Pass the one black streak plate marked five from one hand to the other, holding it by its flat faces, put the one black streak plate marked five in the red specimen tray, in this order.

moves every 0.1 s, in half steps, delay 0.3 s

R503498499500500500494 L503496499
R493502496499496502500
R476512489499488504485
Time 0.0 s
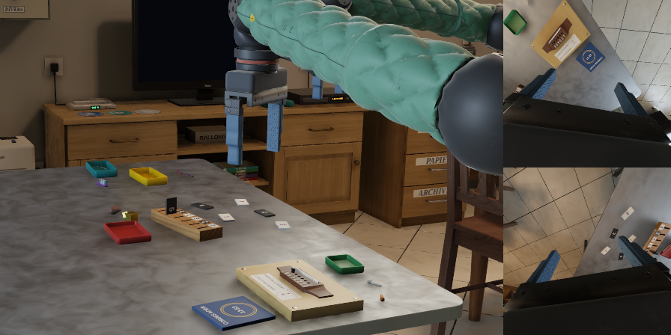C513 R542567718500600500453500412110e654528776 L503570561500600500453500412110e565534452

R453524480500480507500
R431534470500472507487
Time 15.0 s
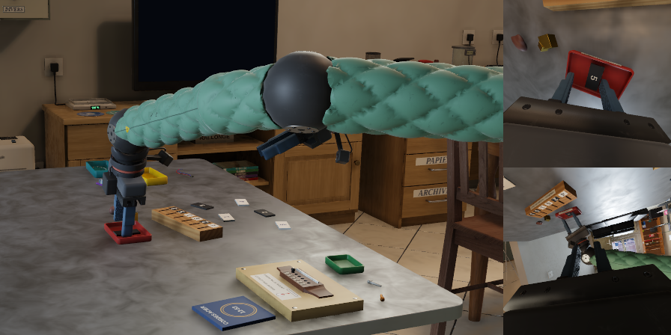C513 R505589656415545474529499404026e636581762 L436629658488596526542529414048e523542549

L506422495
L508414488
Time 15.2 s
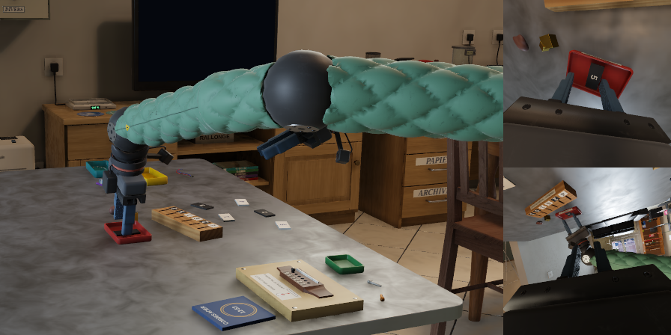C513 R505589656415545474529499404026e636581762 L436626658488596526542529414048e523540549

L510418485e501478498
L509432487e503476502
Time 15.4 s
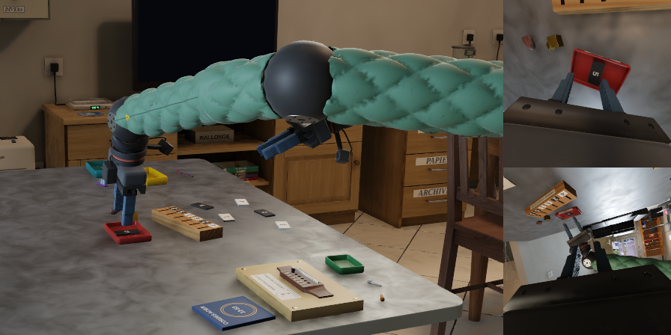C513 R505588656415545474529499404026e636581762 L437621658488596526542529414048e523538548

L507454490
L506472495
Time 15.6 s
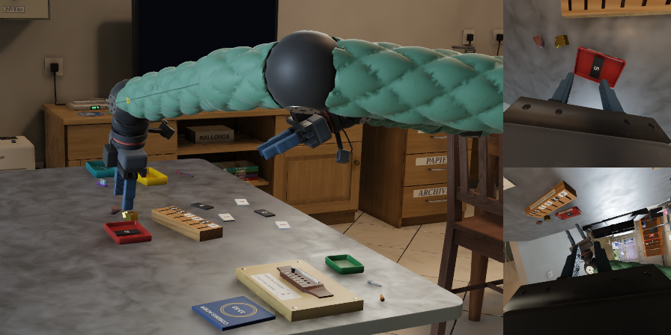C513 R505588656415545474529499404026e636581762 L437613656487596526542529414048e523534545

L504486498
hold
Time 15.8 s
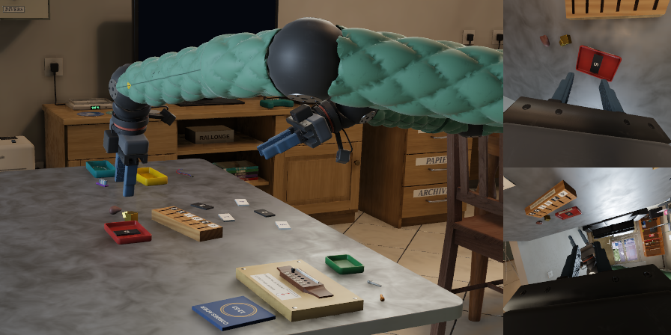C513 R505588656415545474529499404026e637581762 L438606655487596527542529414048e524530543

hold
hold
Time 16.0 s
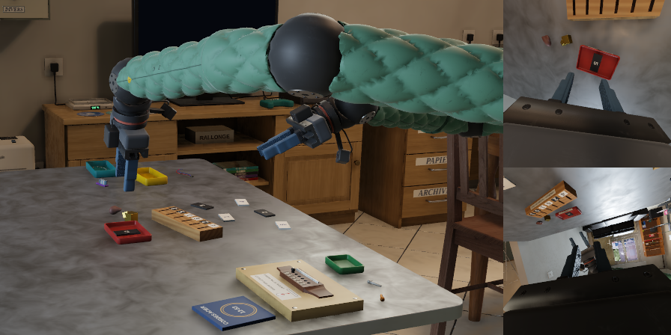C513 R505589656415545474529499404026e636581762 L438604654488596526542529414048e524528542

hold
L503496499
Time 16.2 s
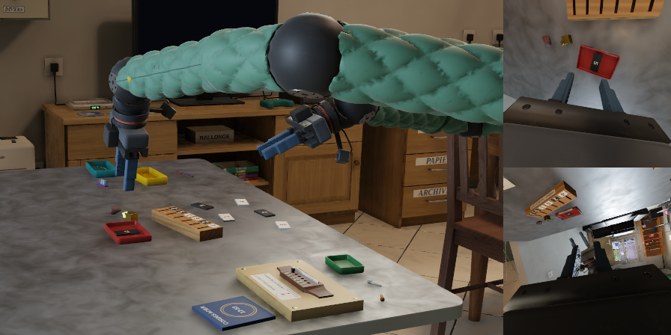C513 R505589656415545474529499404026e636581762 L438604654488596526542529414048e524528542

hold
hold
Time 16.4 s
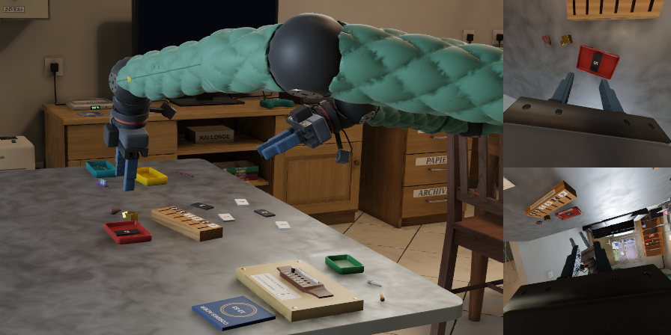C513 R505588656415545474529499404026e636581762 L438604654488596526542529414048e524528542

hold
hold
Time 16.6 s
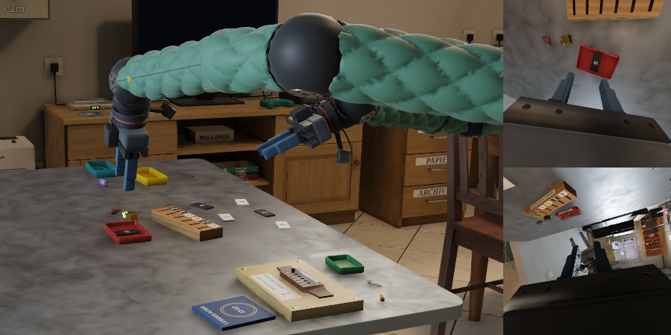C513 R505588656415545474529499404026e636581762 L438604654488596526542529414048e524528542

hold
